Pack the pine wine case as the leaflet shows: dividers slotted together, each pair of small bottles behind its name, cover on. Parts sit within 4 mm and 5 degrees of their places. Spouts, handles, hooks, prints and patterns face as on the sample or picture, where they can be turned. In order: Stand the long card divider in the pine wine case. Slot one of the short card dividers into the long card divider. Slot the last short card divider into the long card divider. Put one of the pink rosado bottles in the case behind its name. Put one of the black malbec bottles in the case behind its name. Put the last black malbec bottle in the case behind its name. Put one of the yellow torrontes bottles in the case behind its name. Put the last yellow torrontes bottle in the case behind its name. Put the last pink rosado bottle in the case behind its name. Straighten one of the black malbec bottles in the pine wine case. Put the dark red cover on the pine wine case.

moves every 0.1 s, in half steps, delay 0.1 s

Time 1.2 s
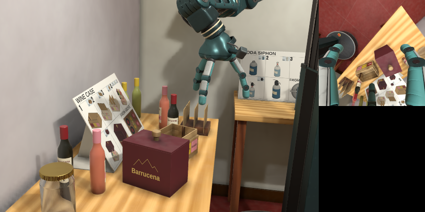C516 R536558488500600500400500499148t500416653i573542653m427542653e560493538

hold
R500494500e500494500
R500482500e500482500
R500464500e500472500
R502452501e500464500
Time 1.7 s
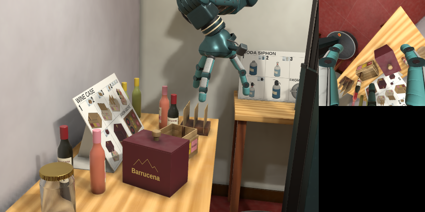C516 R536556488500600500400500499148t500416653i573542653m427542653e560491538

R502452501e500458500
R501456503e500454500
R501458503e500456500
R500466500e500458500
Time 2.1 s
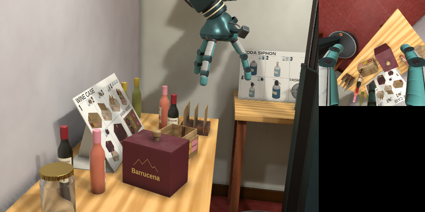C516 R536545488500600500400500499148t500416653i573542653m427542653e560482538

R500482500e500470500
hold
hold
hold
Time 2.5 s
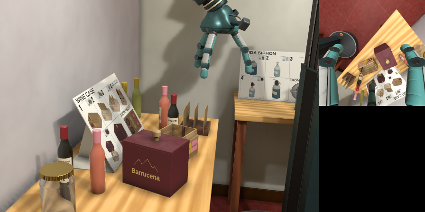C516 R536542488500600500400500499148t500416653i573542653m427542653e560476538

hold
R493506505499498502500t500501500i499500500m501500500
R484514510497494505500t500507500i494497500m506497500
R468528517494488508500t500512500i490494500m510494500
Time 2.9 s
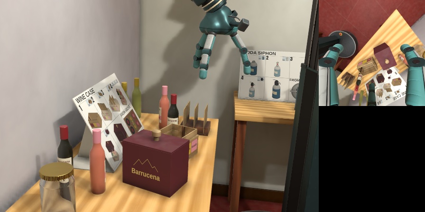C516 R535543489499600500400499498148t500416653i572542653m428542653e560477539

R450540526491482513500t500511500i490494500m510494500
R440552536489478517500t500509500i491495500m509495500
R435556543488474519500t500506500i491495500m509495500
R435554550490470519500t500505500i491495500m509495500
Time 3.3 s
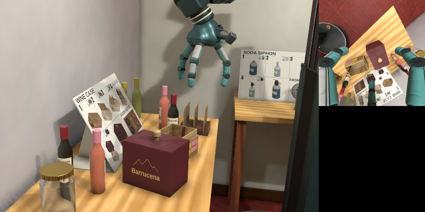C516 R524552495489599491402488484123t500430653i560535653m440535653e558484543

R439550552492468520500t500505500i491495500m509495500
R443546556492468519500t500506500i491495500m509495500
R447542558494468520500t500508500i490495500m509495500
R451538563497468519500t500508500i490494500m510494500
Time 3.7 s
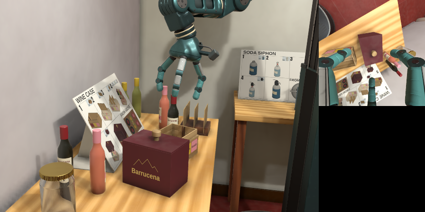C516 R510563506479596481411473462102t500437653i550529653m450529653e556495552

R456534567498466517500t500508500i490494500m510494500
R461528570501466516500t500508500i490494500m510494500
R465524574503466515500t500508500i490494500m510494500
R471520577505464516500t500508500i489494500m511494500
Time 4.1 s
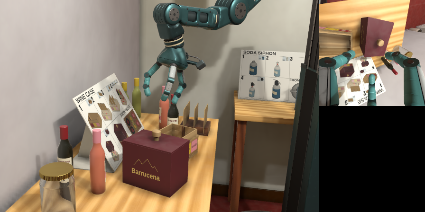C516 R500570521473593473428462442077t500447653i538522653m462522653e557506563

R475516582506464514500t500511500i489494500m511494500
R481510587509466514500t500512500i489493500m511493500
R487506590511466513500t500512500i489493500m511493500
R494504597513468509500t500513499i490494499m511494499
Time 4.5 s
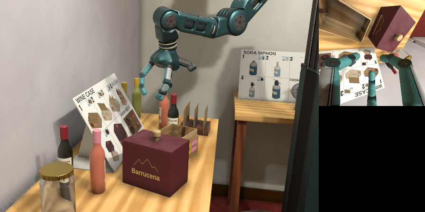C516 R495573540471591470451459423050t500460653i526515653m474515653e560516573

R503502601514468507500t500513499i494497499m506497499
R516504603516472504500t500513500i496498500m504498500
R527506604516474499500t500511500i498499500m502499500
R536508603516478495500t500505498i490494496m510494496
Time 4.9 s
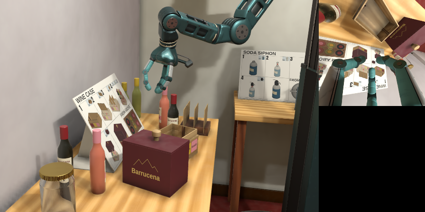C516 R497574562473593474471466410028t500475652i518510653m482510653e567525584

R544512597515482492500t500501500i499499500m501499500
R551518592514482491500t500504499i495497498m505497498
R555524590515482490500t500512496i490494494m511494494
R555530588515480490500t500502501i503502501m497502501
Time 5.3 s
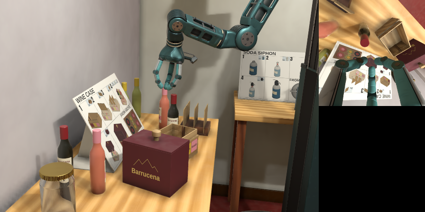C516 R507577584482596480484477404016t500480652i513508651m487508651e575532593

R555536585515478490500
R552544582515474490500t500494503
R549548578515472492500
R547550570515470492500
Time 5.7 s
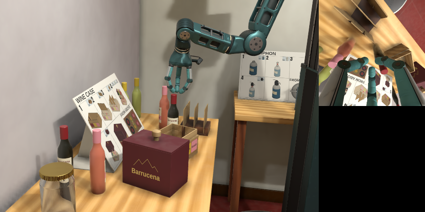C516 R519586603493599489501489401020t500481653i516509652m484509652e586537599

R543546561514470494500
R534538547512472495500
R526528536509478496500
R517520523508486497500
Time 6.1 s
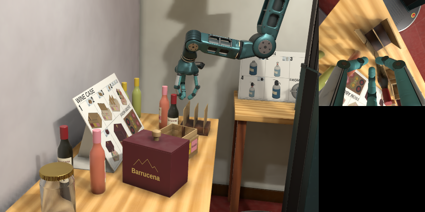C516 R527595616499600497522497403022t500481653i516510652m484510652e597539602

R510512512505492498500
hold
hold
hold
R498508504
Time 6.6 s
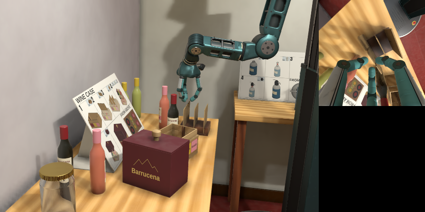C516 R529597618500600500527500404022t500481653i516510652m484510652e600540602

R496518507
R496524507
R497526505499498502500
R499530502
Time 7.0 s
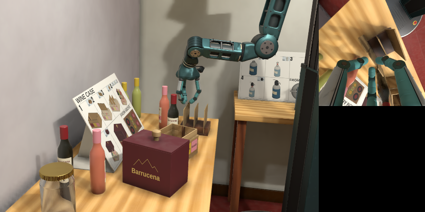C516 R529601619500600500527500404022t500481653i516510652m484510652e599540603

R502530501
R502518501
R500506500
hold
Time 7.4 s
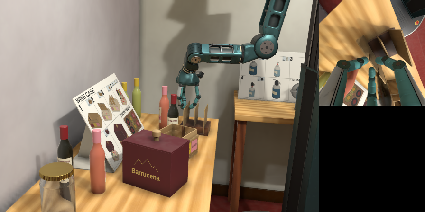C516 R529606620500600500528500404022t500481653i516510652m484510652e599540603

hold
Rt500503500i498499500m502499500
Rt500505500i496498500m504498500
Rt500505500
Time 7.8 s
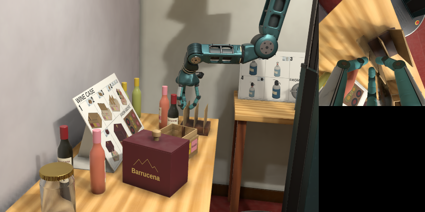C516 R529606620500600500528500404021t500481653i516509652m484509652e599540603

Rt500505500i496498500m504498500
Rt500505500i496498500m504498500
Rt500505500i496498500m504498500
Rt500505500i496498500m504498500
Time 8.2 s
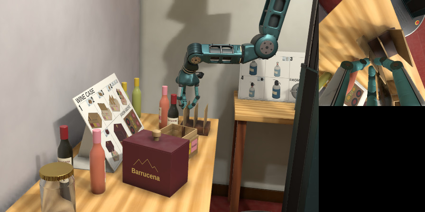C516 R529606620500600500528500404010t500487653i512507652m488507652e599540603

Rt500506500i496497500m504497500
Rt500500499i500500499m505497500
Rt500499499i500500499
Rt500506497i493496496m505497497
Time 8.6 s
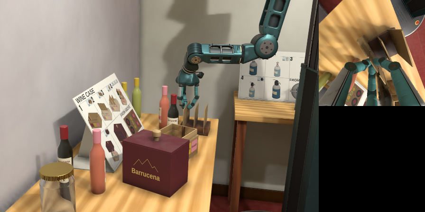C516 R529606620500600500528500404004t500491653i510506653m491505653e599540603

Rt500515493i482490490m514492489
Rt500522488i474485482m523487481
Rt500522486i472484479m525486479
R500498500t500521487
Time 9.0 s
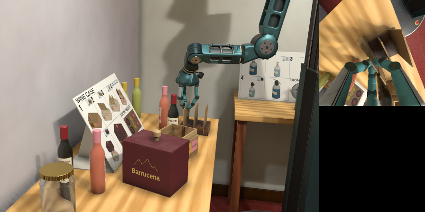C516 R529606620500600500528500404000t500494652i509505652m494504652e599540603

R500490500m524486481
R500478500
R500460500
R502440501
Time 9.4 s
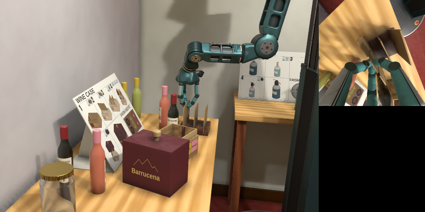C516 R529604620500600500528500404000t500494652i509505652m494503651e600540603

R505424503500504500500
R513414509500506500500
R529414522500510500500
R546422533501516498500
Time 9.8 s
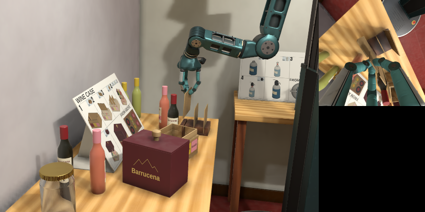C516 R530588621499600500526500403000t500494652i509505652m494503651e601540603

R562436537501520498500
R574446539501520498500
R582456538500520500500
R584462537500522500500
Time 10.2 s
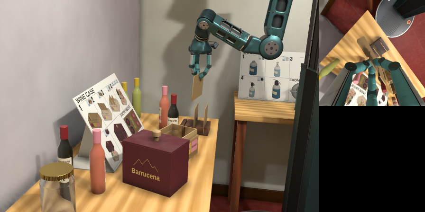C516 R543573628499600500513500401000t500494652i509505652m494503651e606541603

R582468537501522498500
R576470536501518498500
R566476530499516497500
R551482523499512497500
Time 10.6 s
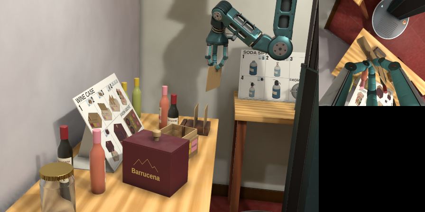C516 R561565637499600500497500400000t500494652i509505652m494503651e616541602

R533488515501508498500
R520492508
R510496503501502498500
hold
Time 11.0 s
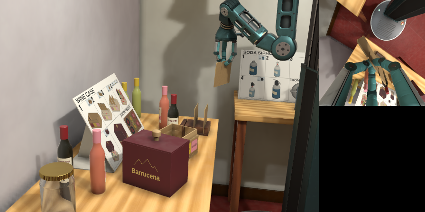C516 R569562640499600500491500400000t500494652i509505652m494503651e618541600

R497500501
hold
hold
hold
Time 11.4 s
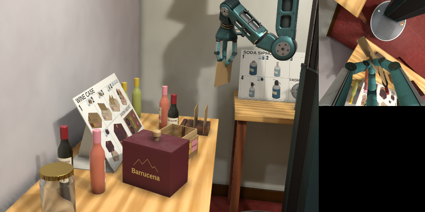C516 R569562640500600500490500401000t500494652i509505652m494503651e618541600

B500500502
B500500508
B500500518
B500500528
B500500536
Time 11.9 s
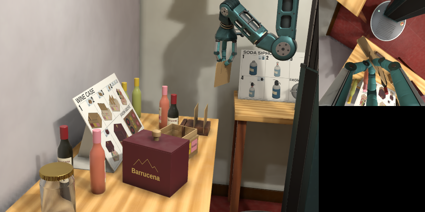C516 R568562639500600500492500400000t500494652i509505652m494503651e618541600

B500500544
B500500552
R501500498 B500500558
B500500564
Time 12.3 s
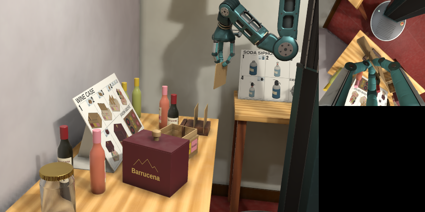C516 R564562630500600500506500400000t500494652i509505652m494503651e619541598

B500500570
B500500574
B500500577
B500500579
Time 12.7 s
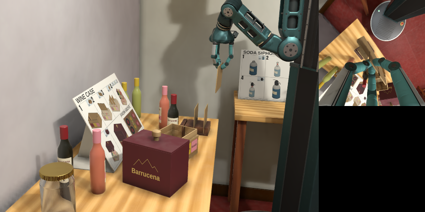C516 R560562615500600500526500404000t500494652i509505652m494503651e620541595

B500500580
B500500581
B500500580
B500500578
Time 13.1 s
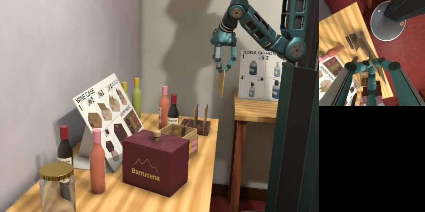C516 R559562597500600500549500413000t500494652i509505652m494503651e622541592

B500500574
B500500570
B500500566
B500500559
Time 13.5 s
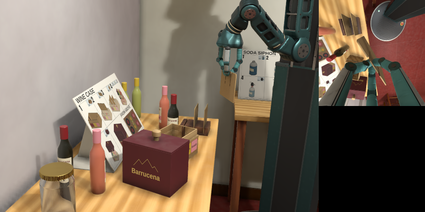C516 R563562580500600500568500426000t500494652i509505652m494503651e625541590

B500500552
B500500545
B500500537
B500500528
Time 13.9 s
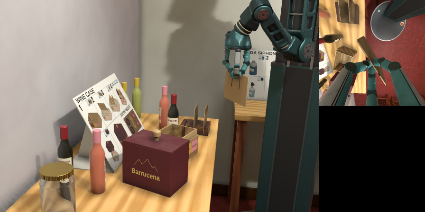C516 R567562569500600500579500438000t500494652i509505652m494503651e627541589

B500500519
B500500510
R497500501 B502500503
B509500500
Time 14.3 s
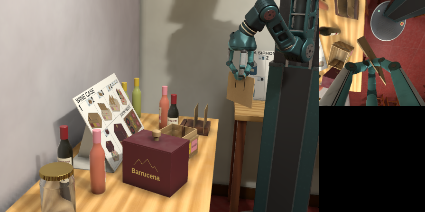C516 R570562565500600500583500444000t500494652i509505652m494503651e628541589

B519500499
B529500499
B538500500
B545500500
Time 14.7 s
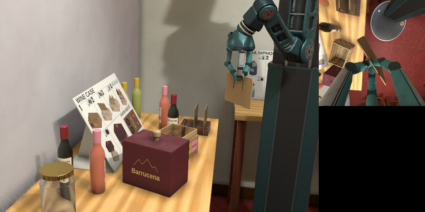C516 R566562559500600499583500444000t500494652i509505652m494503651e625541582

B552500500
B558500500
B563500500
B566500500
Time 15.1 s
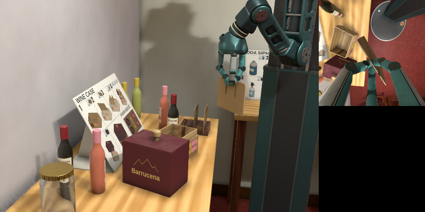C516 R556562539500600500583500444000t500494652i509505652m494503651e614541562

B567500500
B567500500
B565500500
B563500500
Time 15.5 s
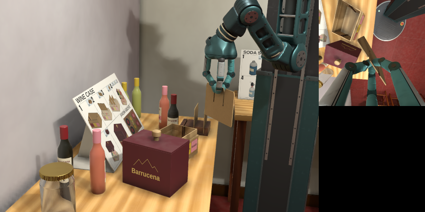C516 R541562512500600500583500444000t500494652i509505652m494503651e600541536

B559500500
B553500500
B546500500
R503498504 B539500500
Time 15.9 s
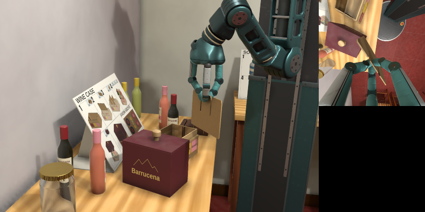C516 R529562489500600500583500444000t500494652i509505652m494503651e588541513

B530500500
B520500500
B510500500
B503500497
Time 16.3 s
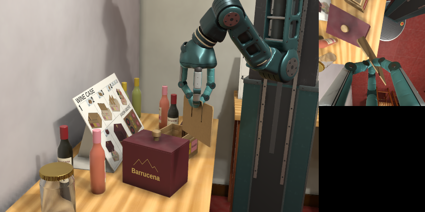C516 R522562477500600500583500444000t500494652i509505652m494503651e581541501

B500500488
B500500475
Ri473486480 B500500462
Ri473486480 B500500451
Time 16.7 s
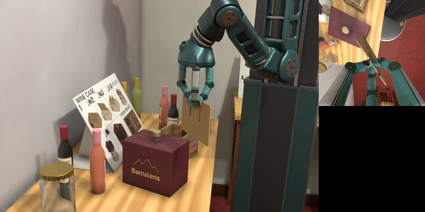C516 R521562479500600500581500441000t500494652i509505652m494503651e580541501

Ri473486480 B500500442
R499500502i473486480 B500500435
Ri473486480 B500500430
Ri473486480 B500500426
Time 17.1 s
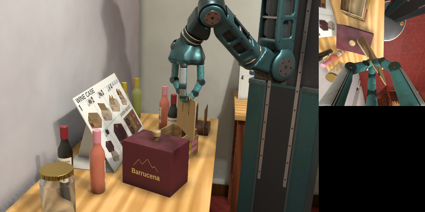C516 R516562491500600500569500428000t500494652i509505652m494503651e578541502

Ri473486480 B500500425
Ri473486480 B500500426
Ri473486480 B500500431
Ri473486480 B500500437
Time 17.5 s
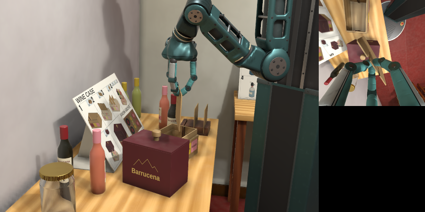C516 R512562507500600500551500414000t500494652i509505652m494503651e575541504

Ri473486480 B500500445
Ri473486480 B500500454
Ri473486480 B500500466
Ri472486480 B500500478
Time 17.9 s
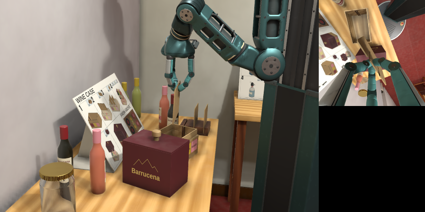C516 R512562520500600500535500407000t500494652i509505652m494503651e574541506

Ri472486480 B500500490
R499500497i472486480
Ri473486480
Ri472486480
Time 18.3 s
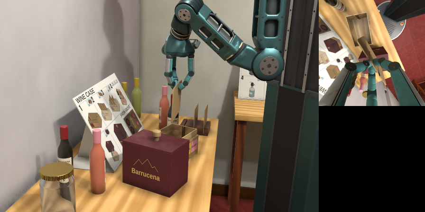C516 R512562523500600500531500405000t500494652i509505652m494503651e573541506

Ri472486480
Ri472486480
Ri472486480
Ri472486480
Ri472486479
Ri472486479
Ri472486480
R501506507500504500500i472486480
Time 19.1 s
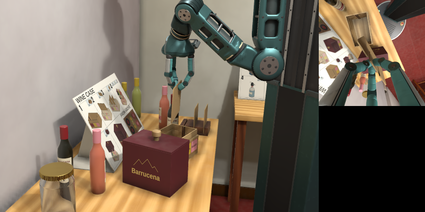C516 R512562523500600500532500405000t500494652i509505652m494503651e573541506

R501514519500508500500i472486480
R501526537500514500500i472486479
R502538553500520500500i472486479
R503550567500526500500i472486480
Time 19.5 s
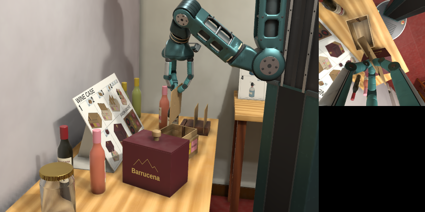C516 R512567529500600500524500403000t500494652i509505652m494503651e574541506

R506556575500528500500i472486480
R505550568502526501500i472486480
R502540556502522501500i472486479
R500526538502516501500i472486479
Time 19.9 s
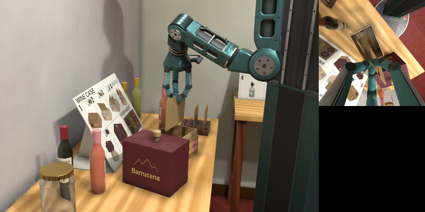C516 R513578544500600499504499400000t500494652i509505652m494503651e573541504

R501516523503510499500i472486479
R502508510i472486479
Ri472486479
Ri472486479
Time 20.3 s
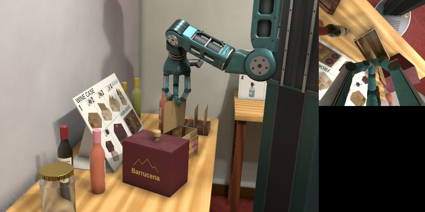C516 R513581548500600500498500400000t500494652i509505652m494503651e571541505

Ri472486479
Ri472486479
Ri472486479
Ri472486479
Ri472486479
R500500500i472486479
R497506501499500497500i472486479
R493514501498500495500i472486479
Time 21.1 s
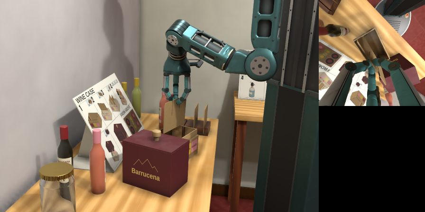C516 R513581548500600500498500400000t500494652i509505652m494503651e571541505

R494526499i472486479
R498538499i472486479
R502546501i472486479
R502548501i472486479
